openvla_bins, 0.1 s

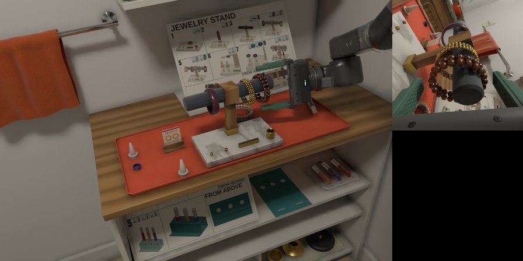R 182 -115 899, -98 17 7, -19 -92 -34, 99. Base. Camera 569, -11 -82 -56

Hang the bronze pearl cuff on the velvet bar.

128 128 128 128 128 128 230 128 128 128
